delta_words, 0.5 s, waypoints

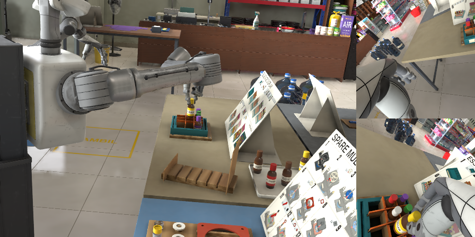R 100 505 1753, 1 100 0, 73 0 68, 7, tips 16 34 134, 17 65 135, 8 49 68, -12 47 60. L -378 409 1942, 0 100 0, -79 0 -61, 104, tips 9 10 133, 25 -112 135, 7 -113 135, -11 -113 131. Base. Camera 655, 2 32 95, 100 -7 0

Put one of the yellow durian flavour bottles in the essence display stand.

R left 2 down 44 tipaway 0 close 7t499515496i502485495m500500500r500500500 L right 0 tipaway 0 B500500500
